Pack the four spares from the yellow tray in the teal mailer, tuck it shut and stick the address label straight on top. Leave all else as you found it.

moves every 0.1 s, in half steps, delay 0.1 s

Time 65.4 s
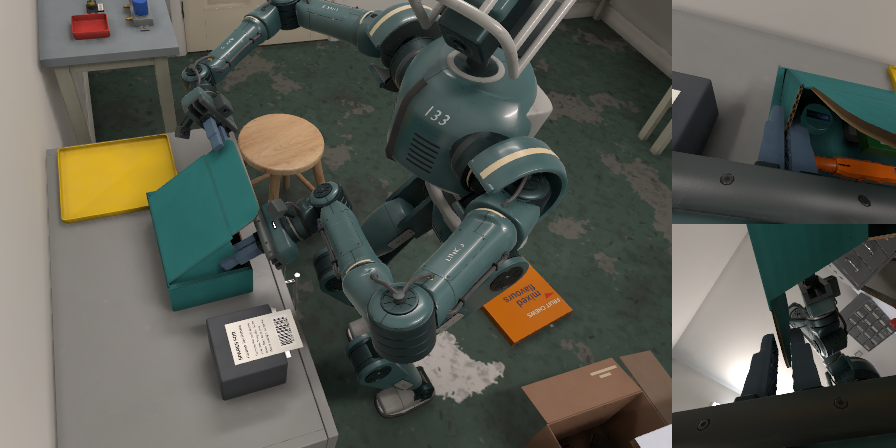C548 R466681444535500406556580521010e490665556 L470701395417546469465500594002e538657343

R500500500500500500497
hold
R500500500500500500497
hold
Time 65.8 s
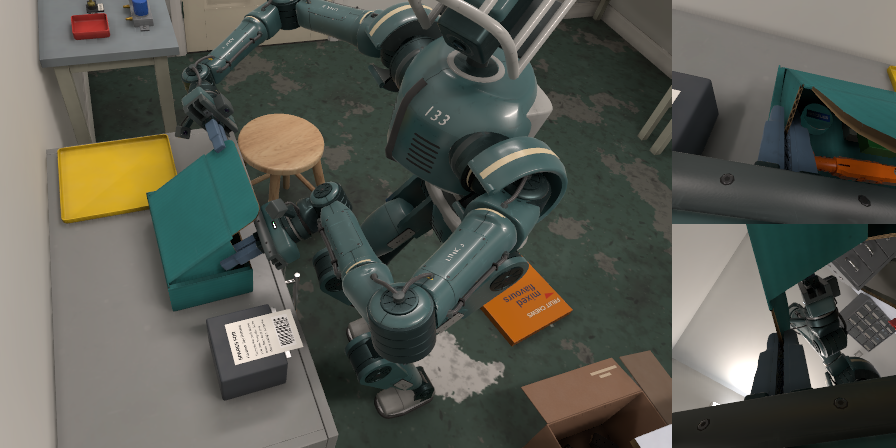C548 R467681444535500406556580521003e490665556 L470701395417546469465500594002e538657343

hold
R500500500500500500506
hold
hold
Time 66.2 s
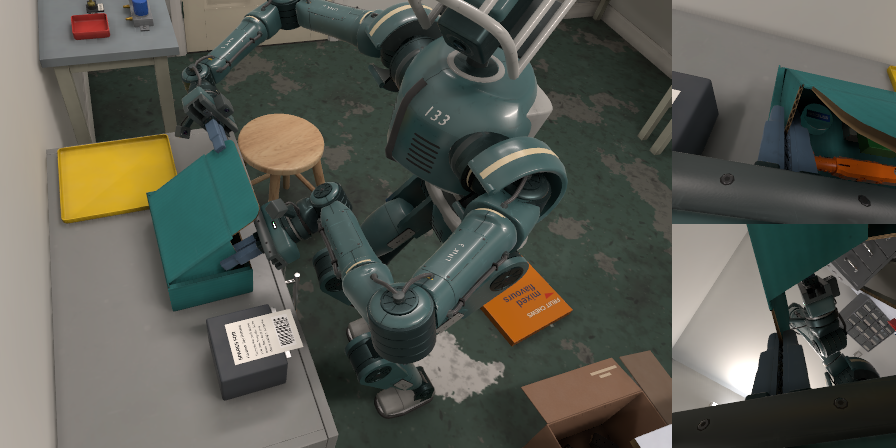C548 R467681444535500406556580521002e490665556 L470701395417546469465500594002e538657343

hold
hold
L500502500500500500523
hold
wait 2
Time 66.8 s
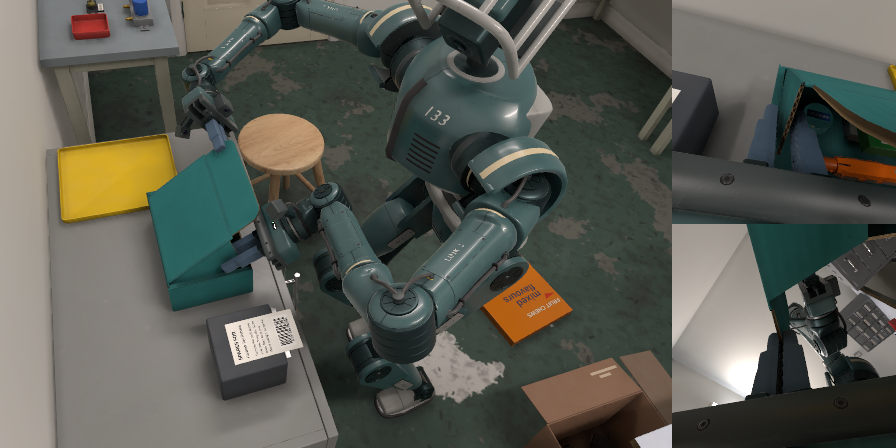C548 R467681444535500406556580521002e490665556 L470701395417546469465501594014e538657343

hold
hold
L514490506
L541476516e497486503
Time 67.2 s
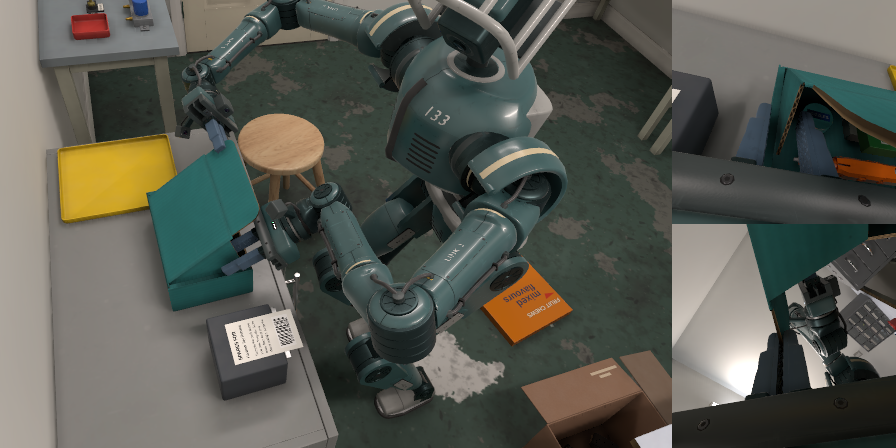C548 R467681444535500406556580521002e490665556 L470701395417546469465500594025e538657343

L552468513499508496500e513476487
Re499498499 L544472499494522486500e544464465
L531478480490534479540e577458447
L521484470489544474540e601454443
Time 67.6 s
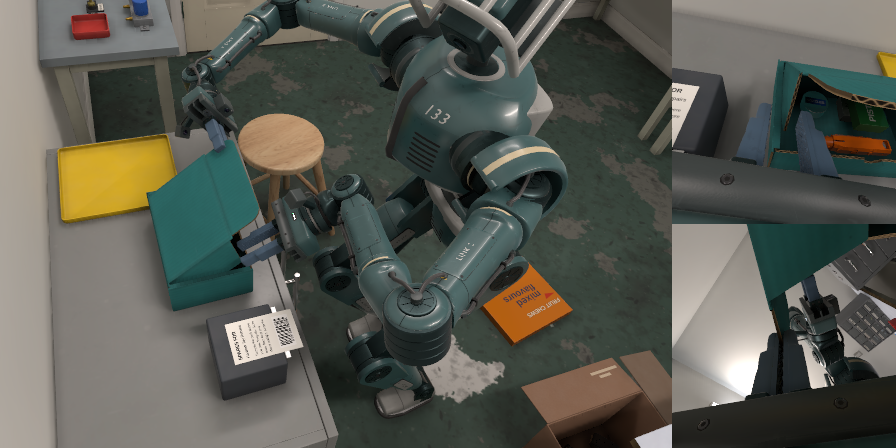C548 R467681444535500406556580521002e490665556 L479695396417550476475505597025e541652340

L514486466489548472540
L510488465487550470535
L506490469486550472500
L500492475487550473500
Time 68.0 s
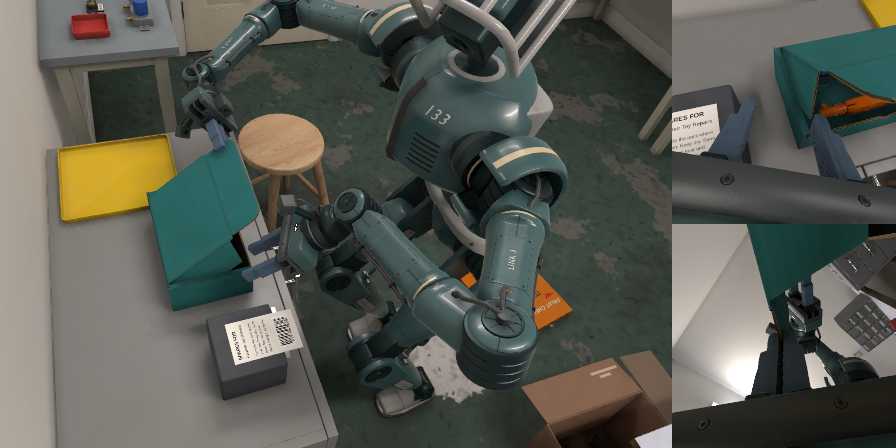C548 R467681444535500406556580521002e490665556 L482693389424565498510515598058e562644329

L493496479489548472500
L486498483487548470500
L479502490486550472500
L472506497486550472500
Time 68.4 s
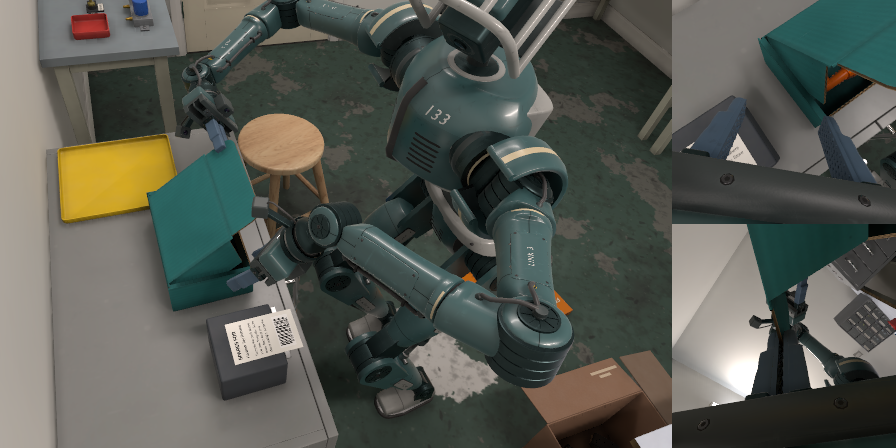C548 R467681444535500406556580521002e490665556 L480691385441579516546517587070e570639328

L465510504486550472500
L459512510487550470500
L455512511487550470500
L452512511486550472500
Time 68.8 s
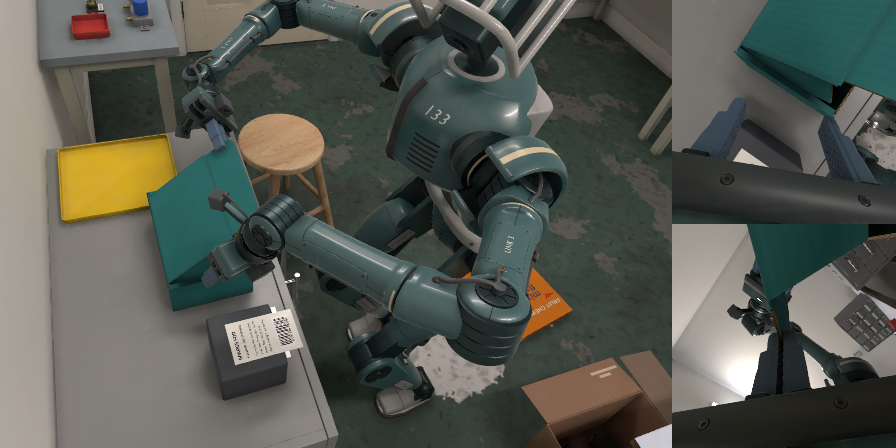C548 R467681444535500406556580521002e490665556 L473693386466591525577511563070e558636333

L456522510489544474500
L463538508492536480500
L476550504493524487500e447518538
L489556500496512496500e473518518
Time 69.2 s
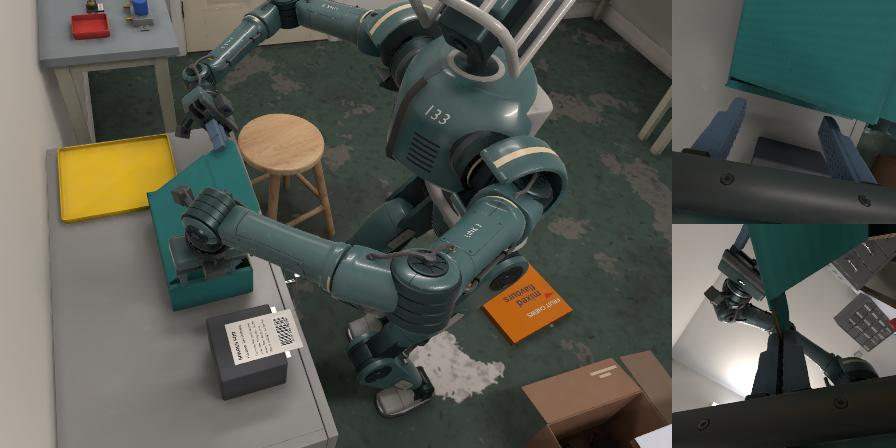C548 R467681444535500406556580521002e490665556 L464699388489596525593500538070e540638343

L496550499
L500544497
L500530500500500500500
hold
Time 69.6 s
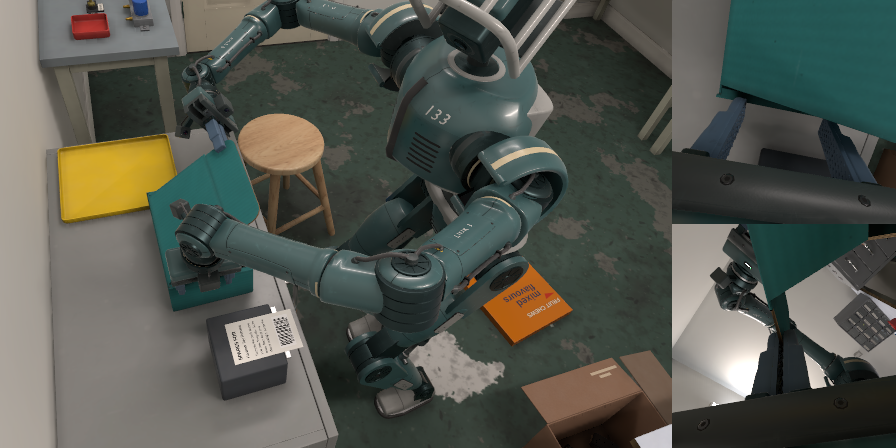C548 R467681444535500406556580521002e490665556 L463707388491596525594500535070e536642346

R497502500
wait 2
R504510501494502514500
R510516504490502530500
R513522504487502535500
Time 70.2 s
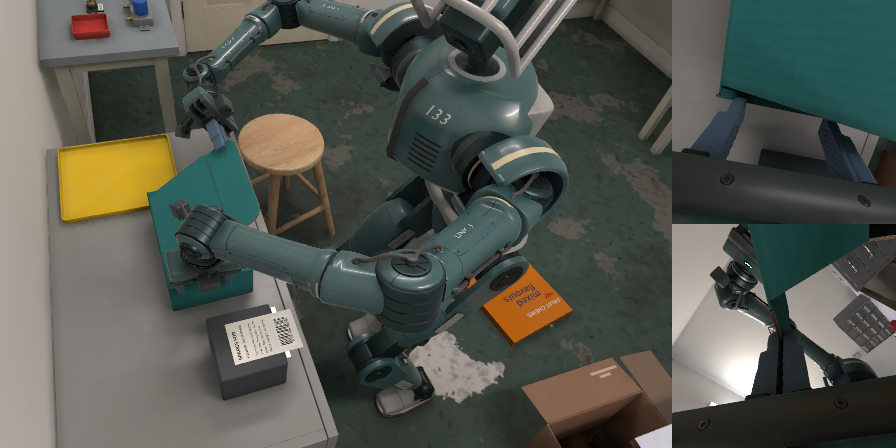C548 R467681444535500406553583519002e490665556 L463707388491596526594500534070e536642346

R510522504487502535500
R510524504487500535500
R506522503488500537500
R506522503488500537500
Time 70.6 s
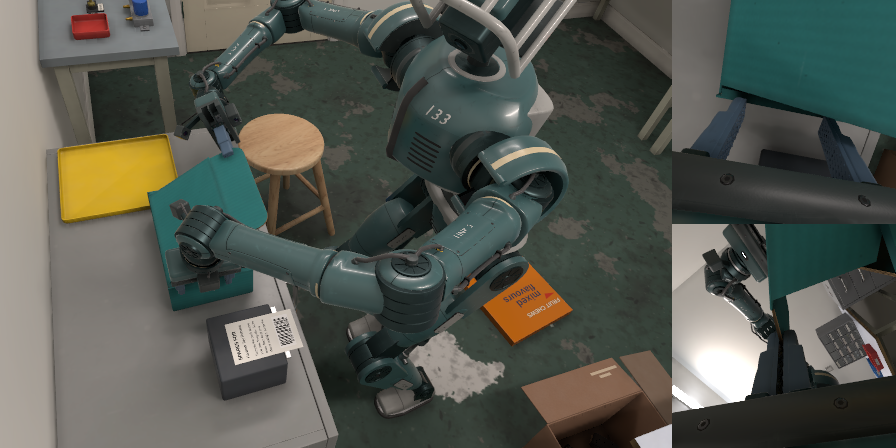C548 R470685445534500406531594511002e492669558 L463707388491596526594500534070e536642346

R504522501487500535500
R504524501487500535500
R504524501487500535500
R501526501487500538500
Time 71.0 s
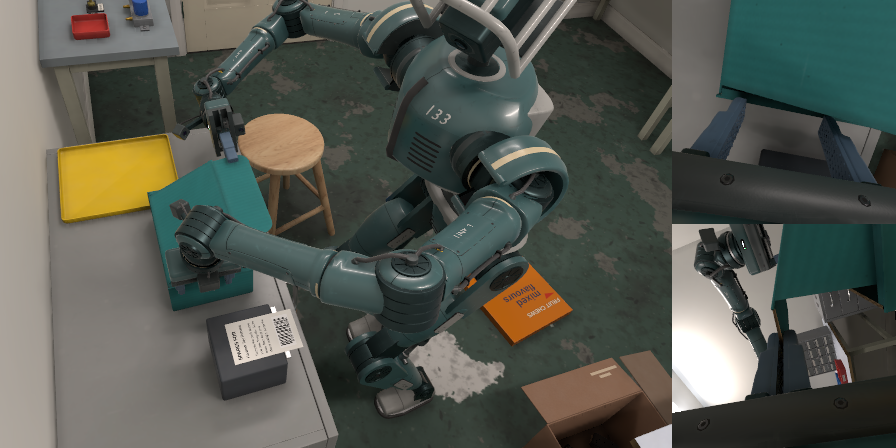C548 R471690446534500406506600502002e493672558 L463707388491596526594500534070e536642346

R501524501487500538500
R497520500487500535500
R496514499487500535500
R493512499488500537500
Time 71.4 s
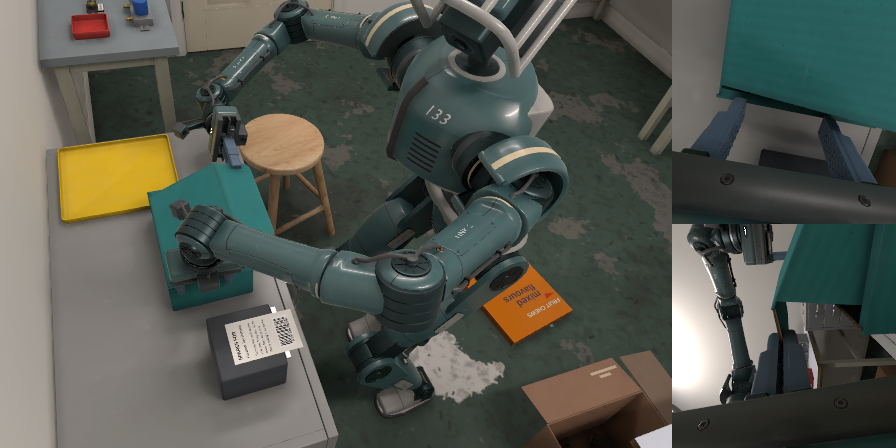C548 R472694446534500406481598493002e494676558 L463707388491596526594500534070e536642346

R493512499488500537500e499506496
R492512497487500535500e499506496
R492512497486500537500
R492510497487500538500
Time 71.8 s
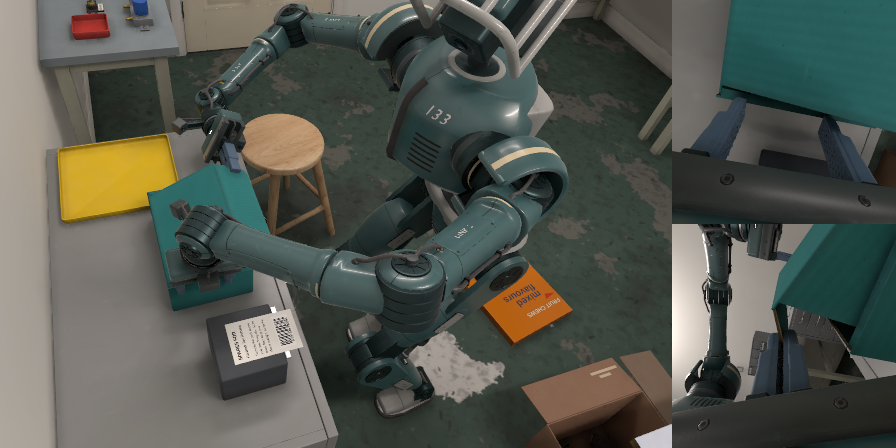C548 R471697446534500406458589484002e494678557 L463707388491596526594500534070e536642346

R490510496488500537500
R490510496487500535500
R490510496487500535500
R490508496488502537500
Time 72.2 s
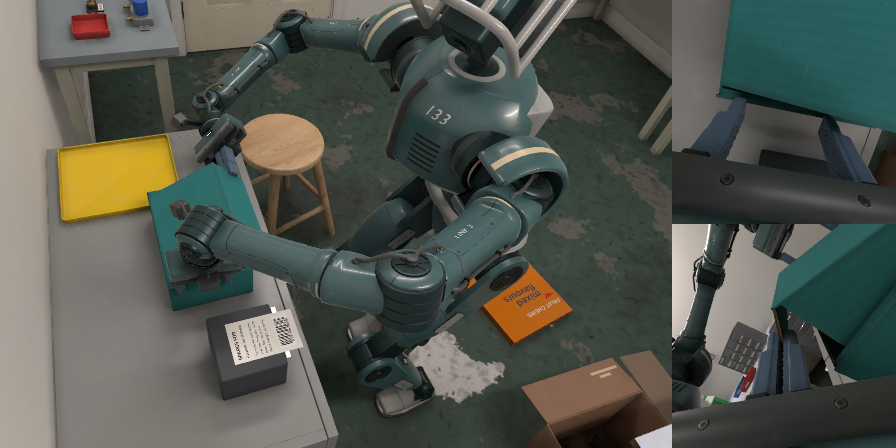C548 R470699445535499406437574476002e494681555 L463707388491596526594500534070e536642346

R489508497488502537500
R487506496487500535500
R489504497489500531500
R494496497499500504500
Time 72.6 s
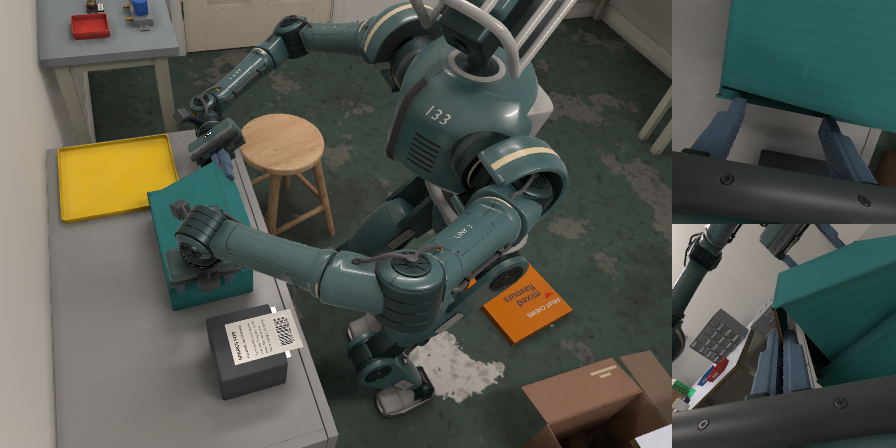C548 R468700445534500406421553471003e494684554 L463707388491596526594500534070e536642346

R501486501510500473500
R504480501516500456500
R504476501517500455500
R503476500516500453500e494468511
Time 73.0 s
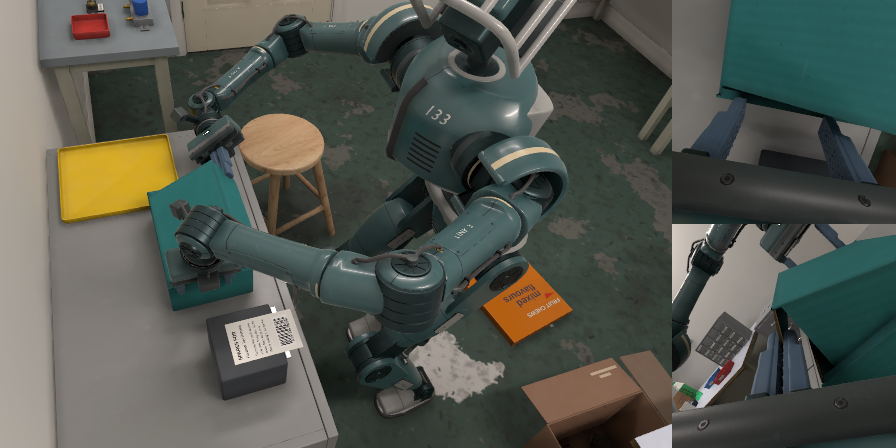C548 R468698445535500406427563473002e494682554 L463707388491596526594500534070e536642346

R501476501516500453500e494470508
R500474500517500452500
R499474499517500452500
R496474499516500453500
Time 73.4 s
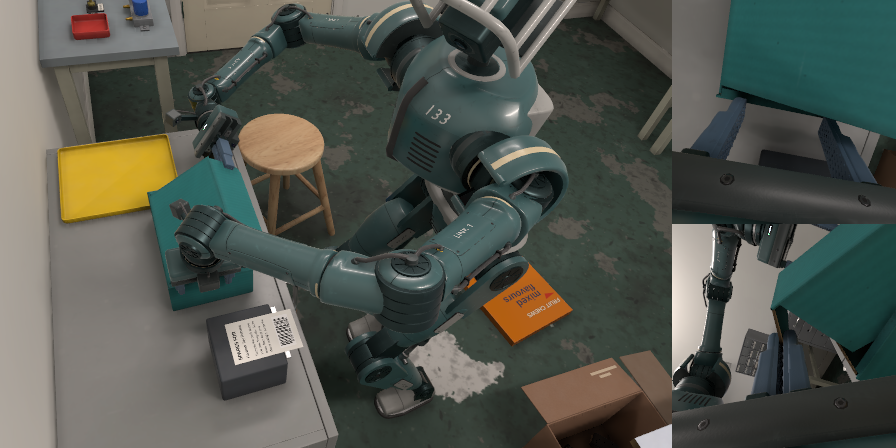C548 R469692445534500406453587483002e493677556 L463707388491596526594500534070e536642346

R496474499514500458522
R496484499510500473500
hold
hold
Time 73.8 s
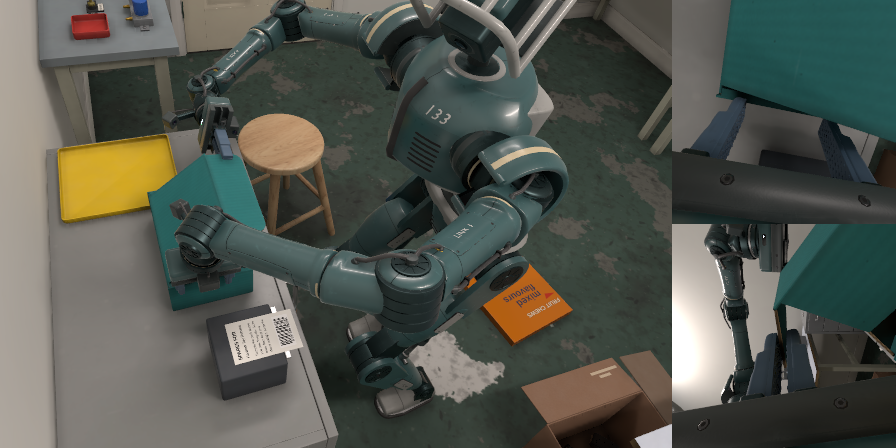C548 R468687445535500406480598492012e492673556 L463707388491596526594500534070e536642346

hold
R499502499
R497502503
R491502520
R484502538
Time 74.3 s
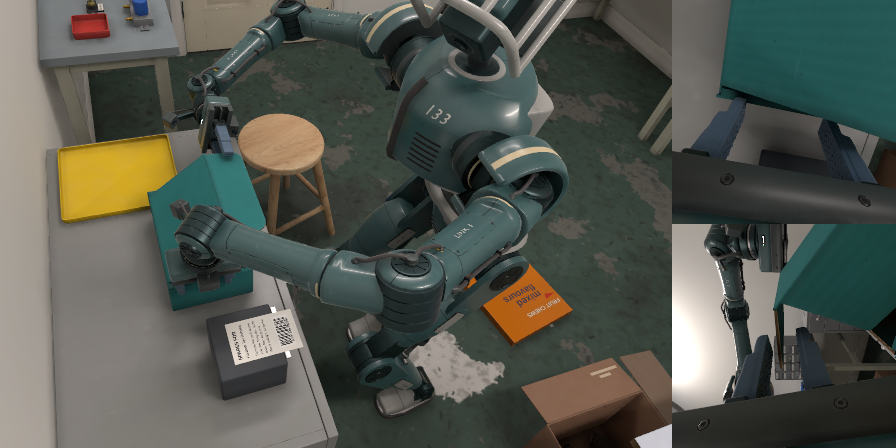C548 R468687445535500406480598493024e492673557 L463707388491596526594500534070e536642346

R481502547
R483502542
R487502527
hold
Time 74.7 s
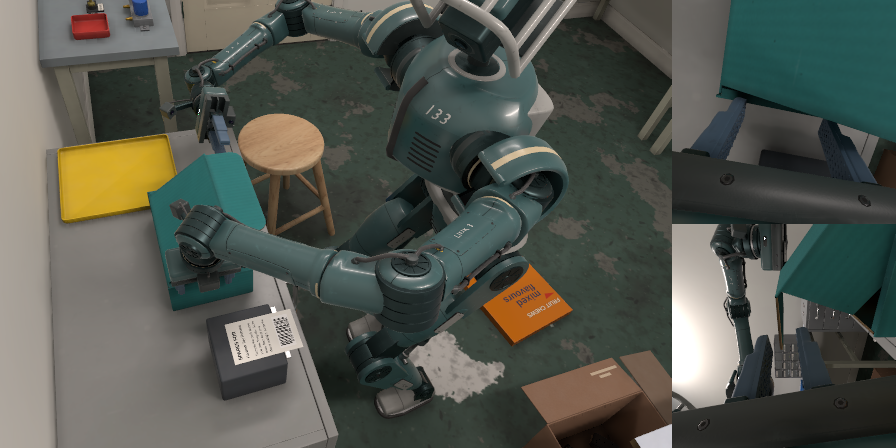C548 R465687453534500406480598493024e495672560 L463707388491596526594500534070e536642346

hold
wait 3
R497502497
R496502496
hold
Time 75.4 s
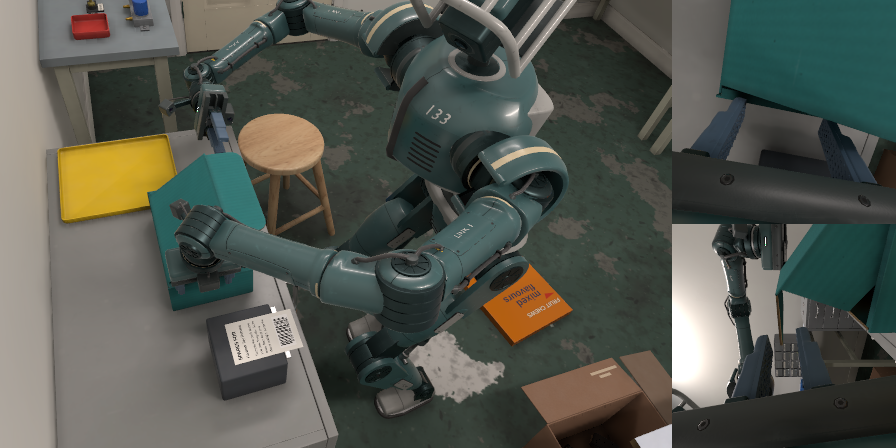C548 R465687455535500406480598493024e495672561 L463707388491596526594500534070e536642346

hold
R497502500
R497500500501500501538
R499494499511492517500
R501486499520484534500
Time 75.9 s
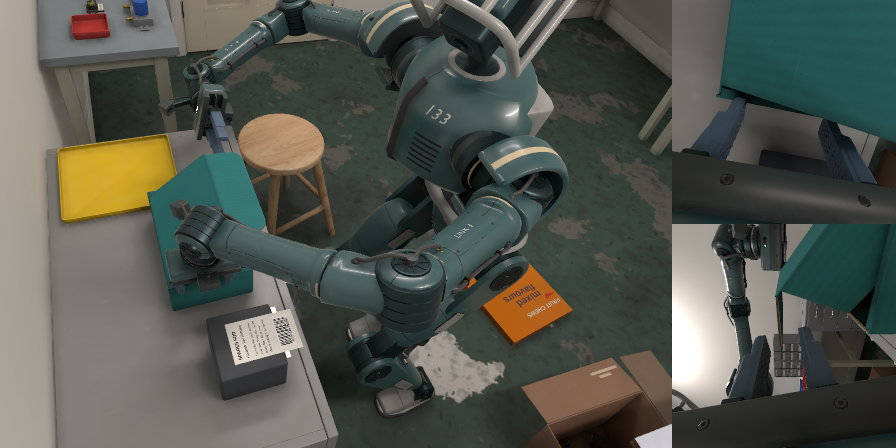C548 R464687455535502406479597494033e495672560 L463707388491596526594500534070e536642346

R500480497525480543500
R501482499527478544500
R499482499525478545500
R497482500525478545500
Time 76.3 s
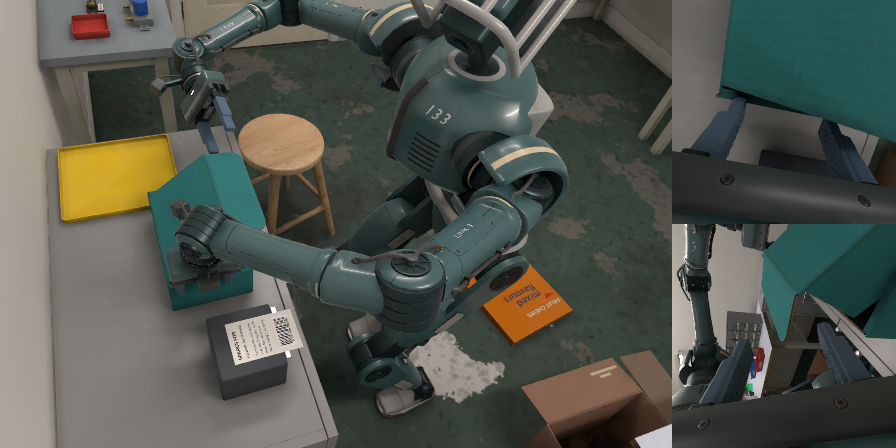C548 R465683454544530415450586504062e491664558 L463707388491596526594500534070e536642346

R499482496527478544500e479448479
R499482493528478545500e479450476
R500484489527478544500e482458473
R500486483525478545500e480456466
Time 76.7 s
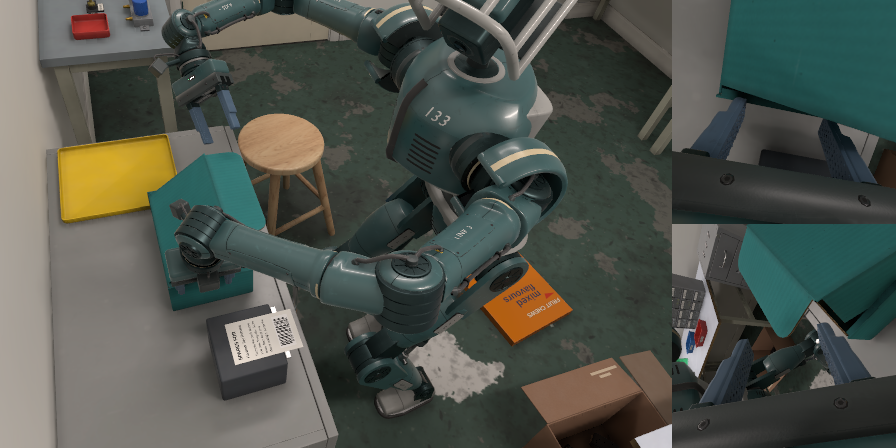C548 R465680454542555428426567508062e487655553 L463707388491596526594500534070e536643346

R502490479525480545500
R503490475525480545500
R503490469527478544500
R504494462527478544500
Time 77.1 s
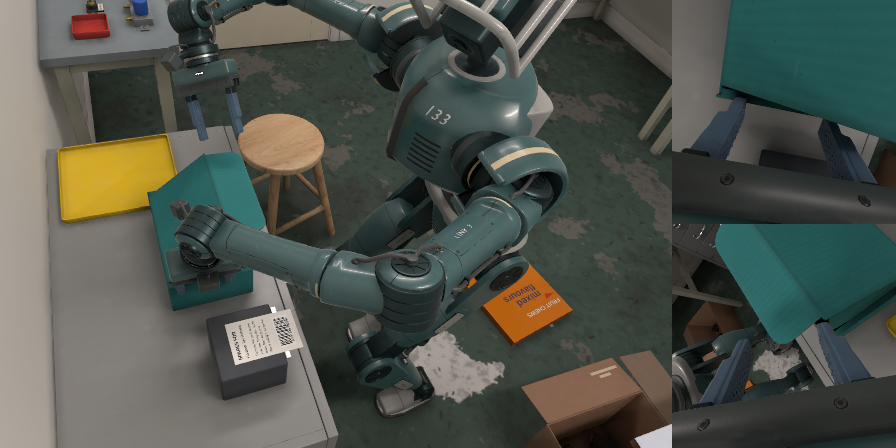C548 R466677450527581448406534504062e483646546 L463707388491596526594500534070e536642346

R504494456527478544500
R507494453525478545500
R509494449525478545500
R507494448525480545500
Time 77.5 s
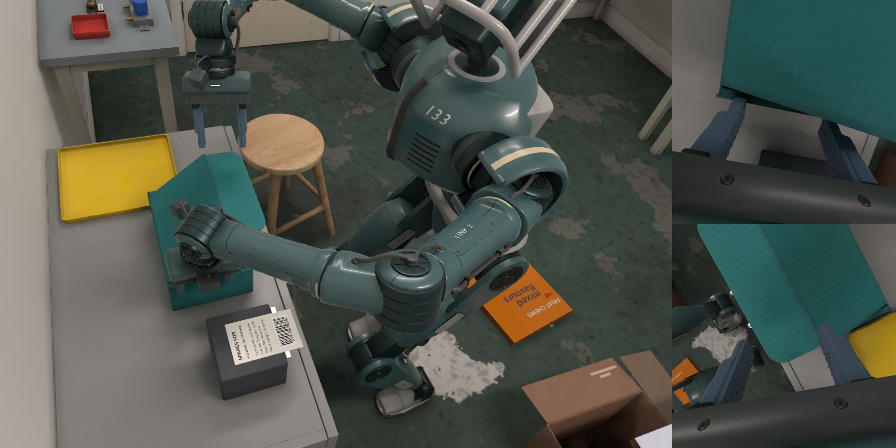C548 R467675441505594468400503492062e479636533 L463707388491596526594500534070e536642346

R506494446525480545500
R506496446525478543500
R506510452522482537500e510460425
R504522462517486531500
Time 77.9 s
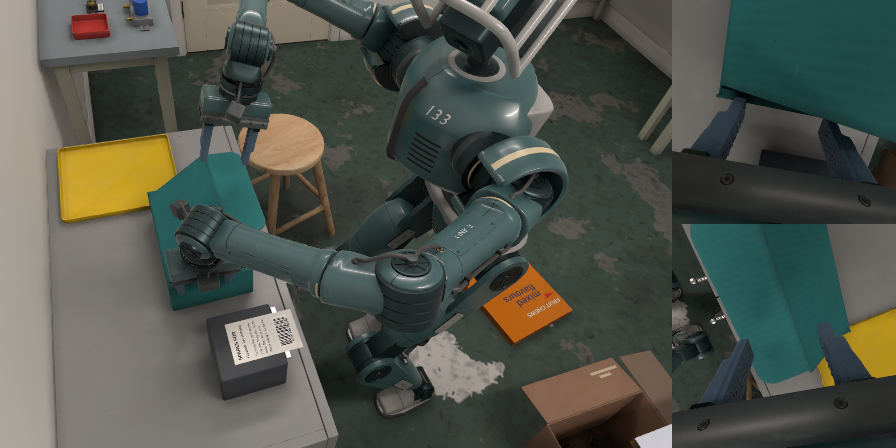C548 R469674430478596484407475474062e479626516 L463707388491596526594500534070e536642346

R503520477510492518500
R500508492504496507500
R496502499
hold
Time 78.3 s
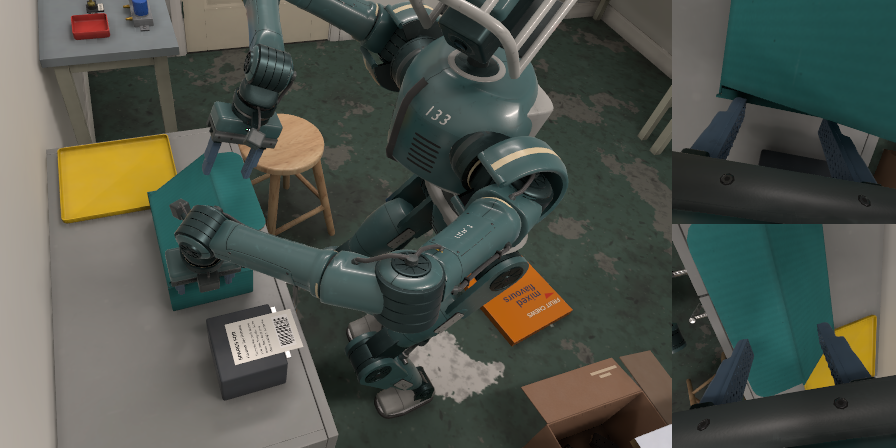C548 R470677426467594488412465468062e481623507 L463707388491596526594500534070e536642346

R497506500
R496522501
R494540503
R492550500
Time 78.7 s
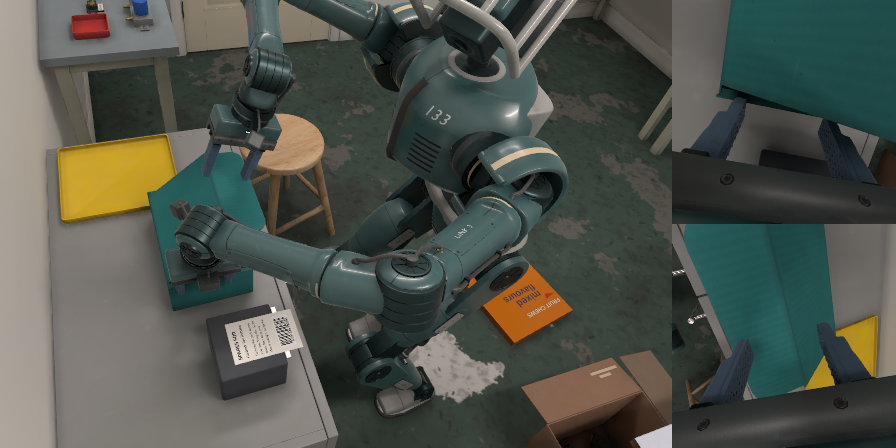C548 R469680426468594488412466468062e480623508 L463707388491596526594500534070e536642346

R487548496500500497500
R479544493503500494500
R470536490503500492500
R470528490503500489500
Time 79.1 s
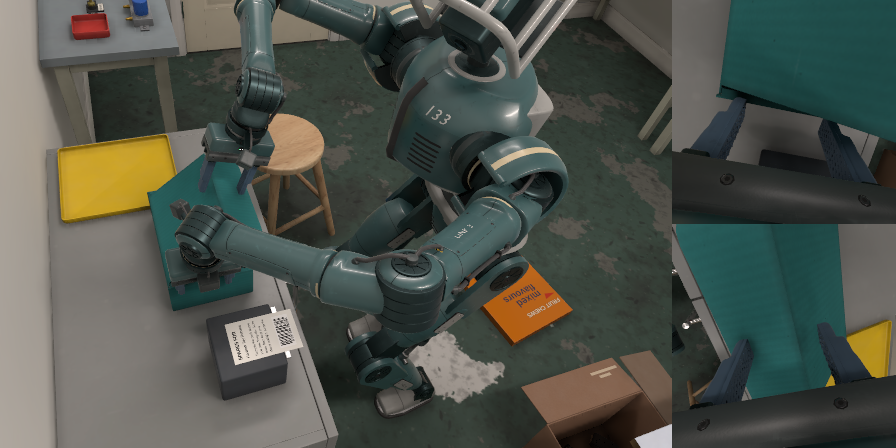C548 R467689426470595489411469467063e478628507 L463707388491596526594500534070e536642346

R473522490503500489500
R473516490504500490500
R472514489503500492500
R477518491501500493500
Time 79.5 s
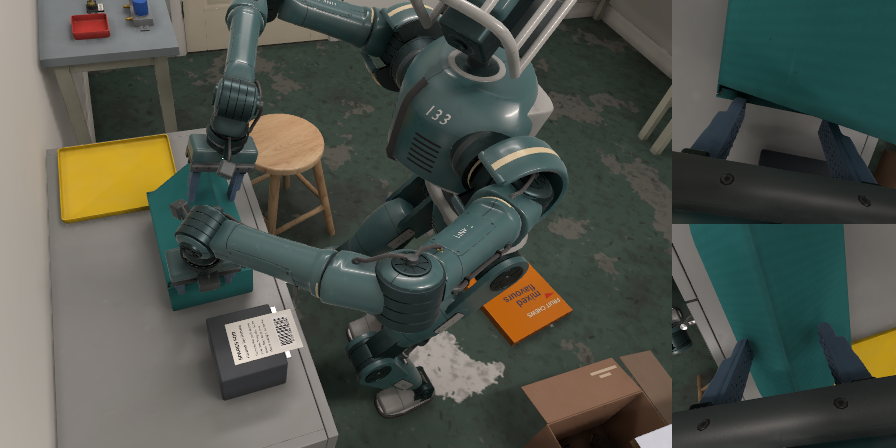C548 R462692424478597492409477466063e477632504 L463707388491596526594500535070e536642346

R486524494
R493530496
R496532499
R500532500
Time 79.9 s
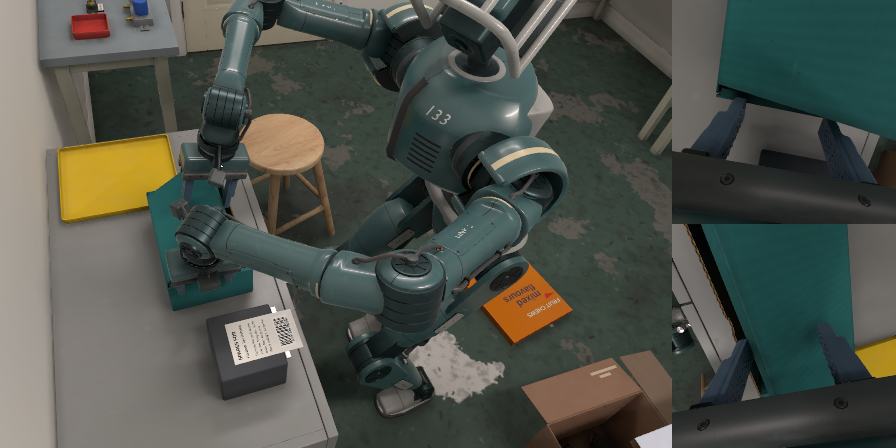C548 R460697423481598493408480466063e477635502 L463707388491596526594500535070e536642346

R504530501500500503500
R506528503497500508500
R507528501497500511500
R504522501
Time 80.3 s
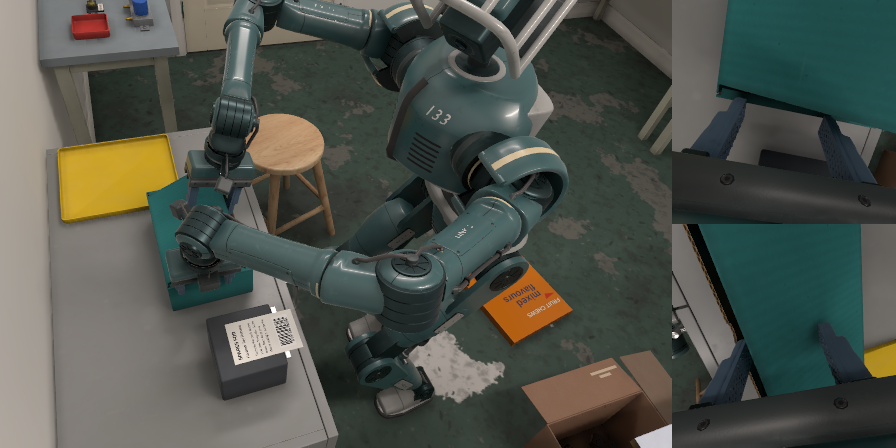C548 R462701424477597491409475466063e476637503 L463707388491596526594500535070e536642346

hold
hold
hold
R504510501499500501523
R513512504497500503500
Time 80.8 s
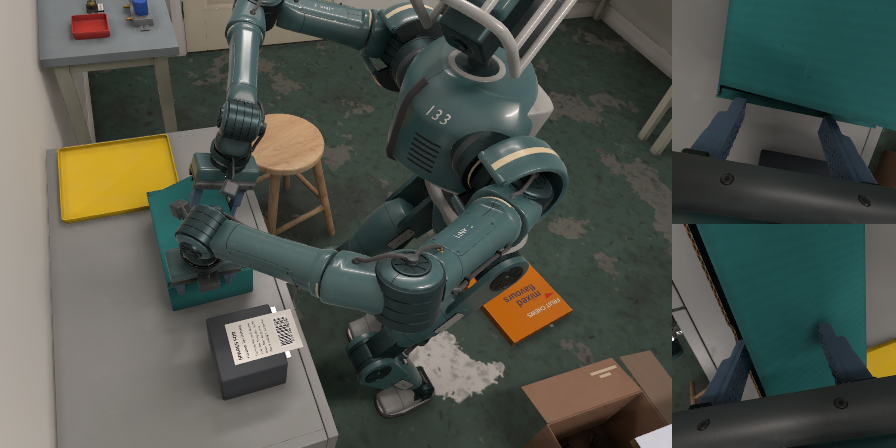C548 R462703424474596491410473467063e476637503 L463707388491596526594500535070e536642346

R514510506497500506500
R514506506497500506500
R516504504497500506500
R516508504497500506500e501492504
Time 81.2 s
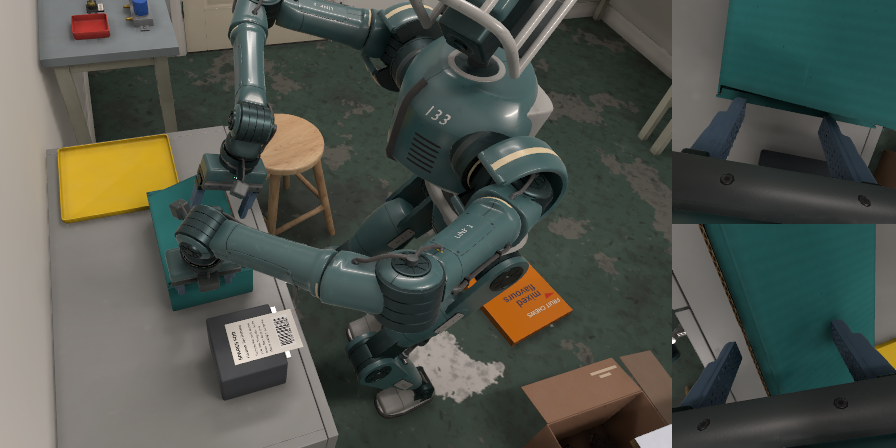C548 R465704425471595489411469467086e476637505 L463707388491596526594500535070e536642346

R513518504500500503500e501494499
R510528504e499506496
R507534501
R504534501
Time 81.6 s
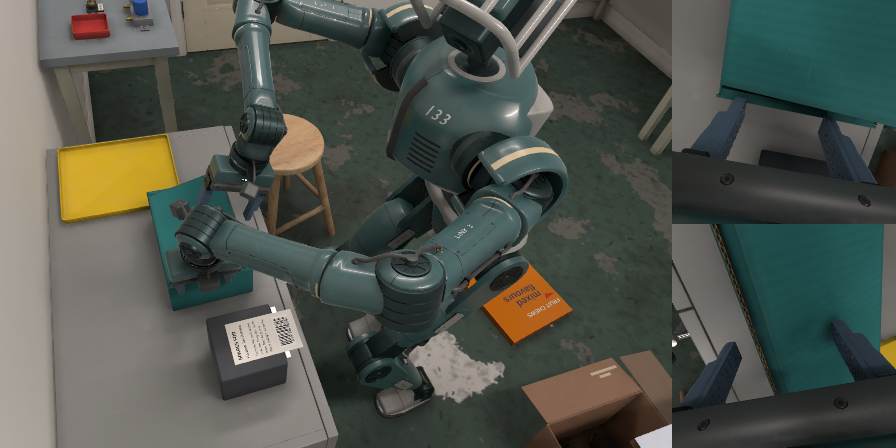C548 R468707426467594487412465468087e476636505 L463707388491596526594500534070e536642346

R503530500
R500526500
R500518500
R500512500
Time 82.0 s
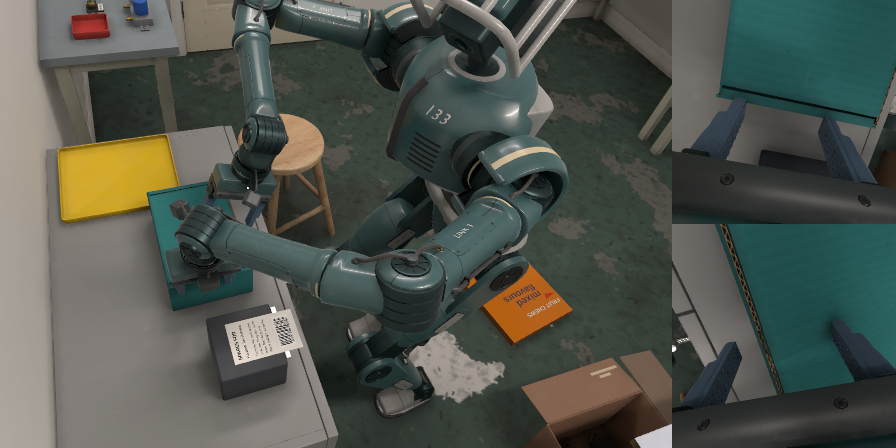C548 R468712427467594487412465468087e476639505 L463707388491596526594500534070e536642346

hold
hold
R497468500500502497500 L507484487497500500500
R493432501497504494460 L519452476496500504460
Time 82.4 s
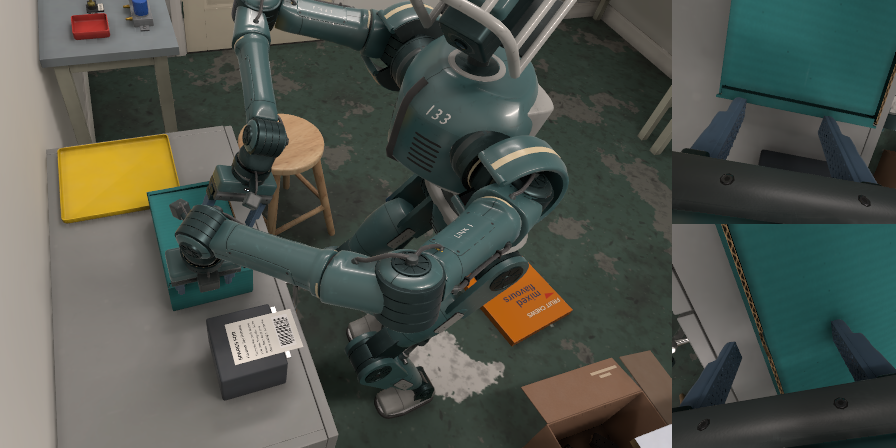C548 R469712427467594488412465468086e475639505 L463707388491596526594500534070e536642346

R482426501487512490460 L538436473494504523460
R472450503480518486460 L562450475493508538460
R463472503479522484460 L575470476494510548500
R462484501477522483460 L576478478494512551500
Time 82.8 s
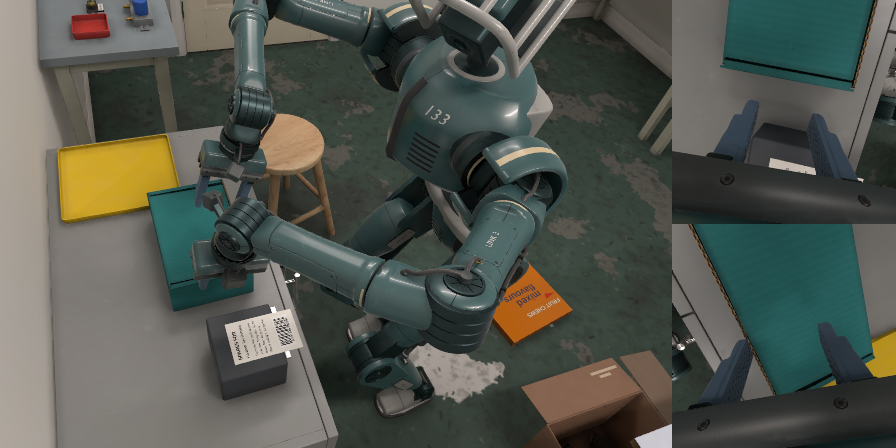C548 R464700427473595481407470479060e476636511 L473696383474594522593519531043e549637337

R462488504477522483460 L578480482493512552500
R462490504477522483460 L575484482493512549500
R463490503477522486463 L571492481494512548500
R462490504476522484500 L568498478493512549500
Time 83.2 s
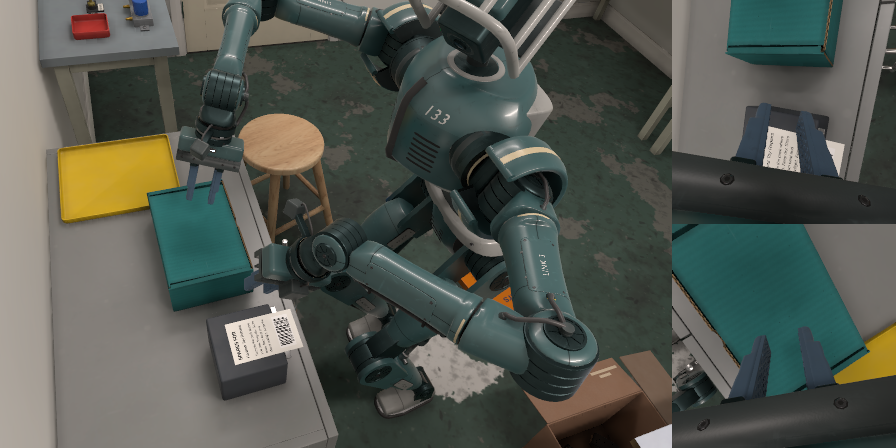C548 R456697427481593470402480499024e476639518 L489692378443579521582554522026e578642326

R462488504476522484500 L562506478493512549500
R460488503477522483500 L560512475494512551500
R462488501477522483500 L554520472494512551500
R463490503479522484500 L551526469493510552500e624540552
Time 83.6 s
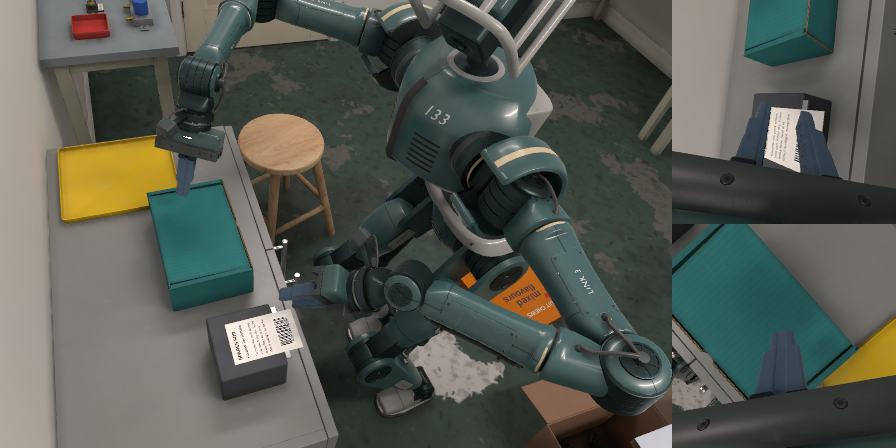C548 R448694428486589457402493517000e476644524 L501694373419555523558580513026e609655327

R477494503486514491500 L545532469491510551500e597532550
L543536469493512549500e569524541
L544542471493514549500e535504521
L540540472494512548500e500496500
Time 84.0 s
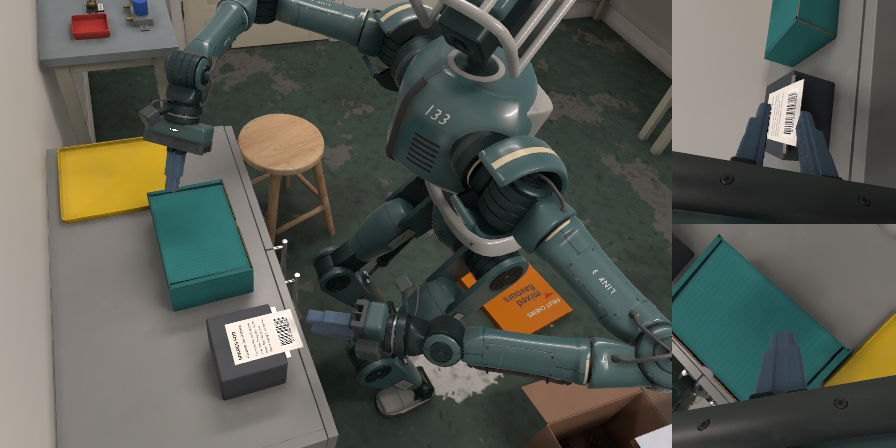C548 R444693428487586451403500526000e476646526 L511701367407524528526596504026e630662337

L511528483496508541500e463500477
L479516498497506528500e422490456
L475508503497502514500
hold
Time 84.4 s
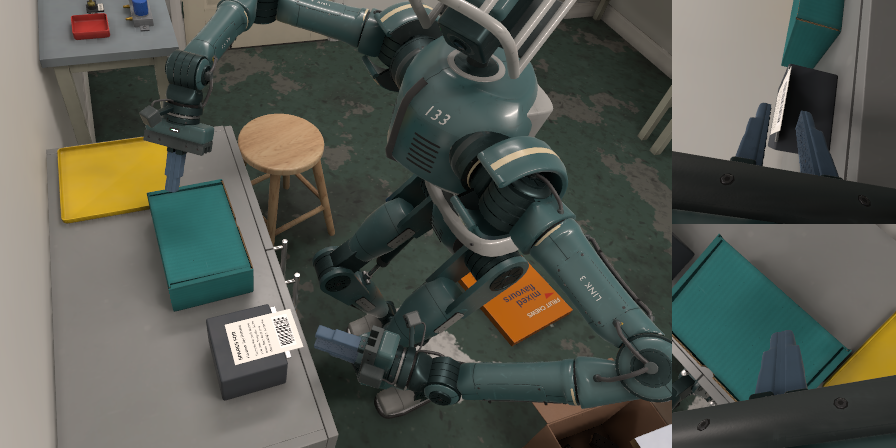C548 R444693428487586451403500526000e476646526 L511706364405501532501600500026e624661333

L500500500
hold
hold
hold
hold
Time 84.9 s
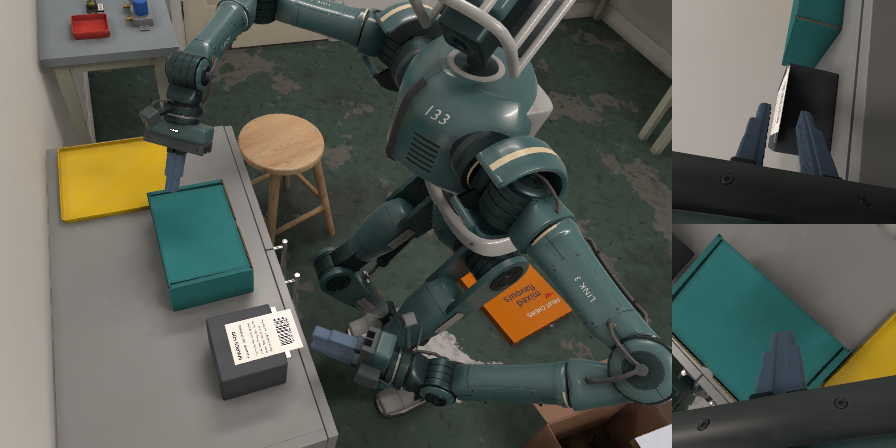C548 R444693428487586451403500525000e476646526 L511707364405501532501600500026e620660331

R501498501
hold
hold
hold
L476500507
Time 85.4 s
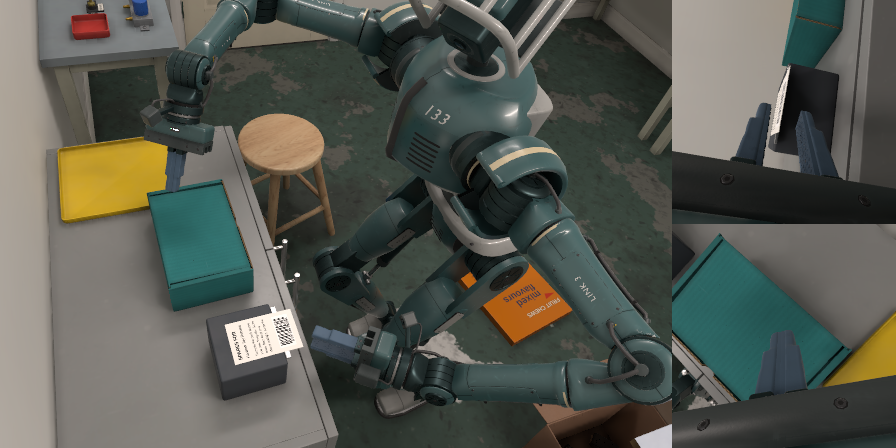C548 R445693428487586451403500525000e476646526 L511707364405501532501600500026e620660331

L453500512500500500488
L450500515
L463500511e448494487
Re501494499 L482500507e473500496
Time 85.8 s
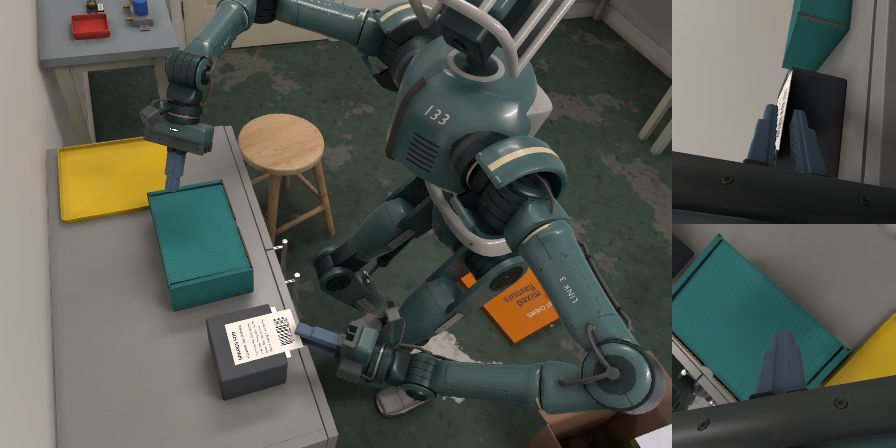C548 R444693428487586451403500526000e476646526 L503706366405501532501600500014e609658327

Le492502500
hold
L500500500500500500486
hold
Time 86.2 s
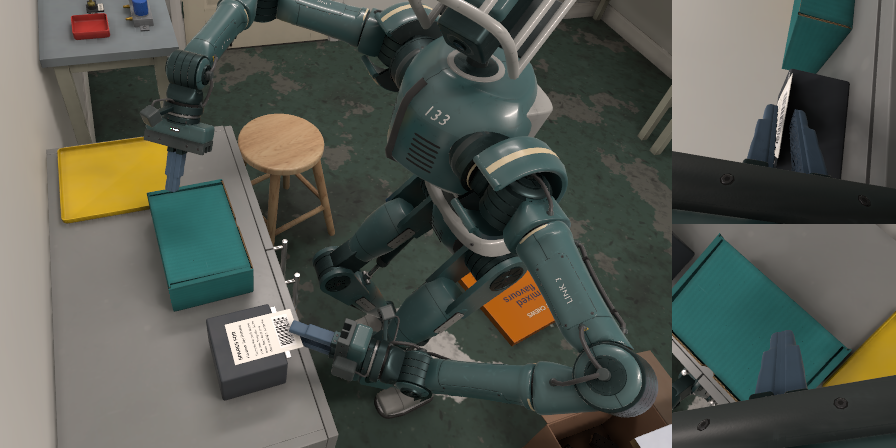C548 R445693428487586451403500525000e476645526 L502707367405501532501600500014e606658326

hold
hold
L501498501
L507480504
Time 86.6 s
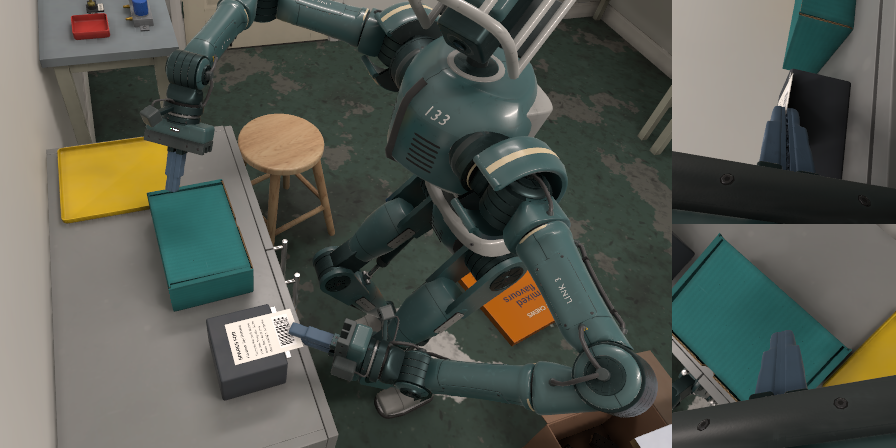C548 R445693428487586451403500525000e476645526 L501706367405500532500600500000e606658326

L513460504
L517450506e556498517
Re501494499 L516452504e547492516
L508472503
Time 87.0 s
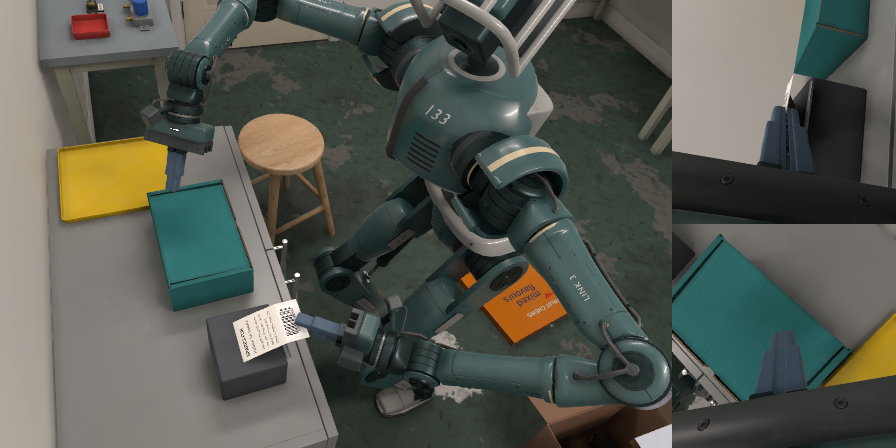C548 R445693428487586451403500525000e476645526 L504698368405500532500600500000e615658329

L504492501500500500500
hold
L500500500
L496498504
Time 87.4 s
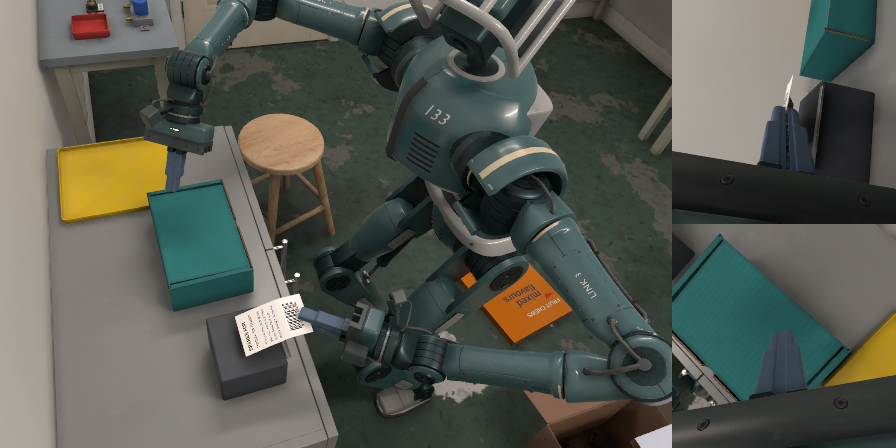C548 R445693428487586451403500525000e476644526 L505696368405501532500600500000e618657330

L479492524
L462486549501500499500
L450484563501500496500
L449482568e418504480
